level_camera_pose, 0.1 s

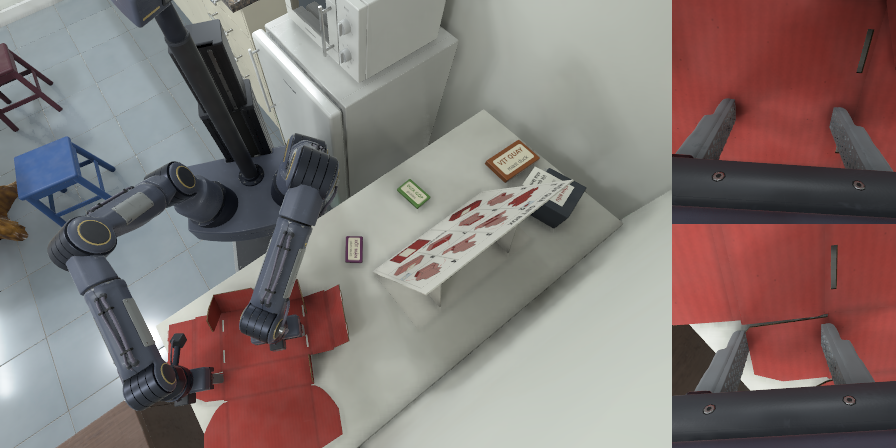R -381 903 -12, 5 100 1, 99 -5 16, 61. L -189 905 97, 0 100 -1, 99 0 17, 80. Base. Camera 920, -6 91 41, 100 6 0
R405726247505600501599495516061 L453726274500600499599500517080 B500500500

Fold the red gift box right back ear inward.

R407722247507600501598493516060 L453730274501600500599500517080
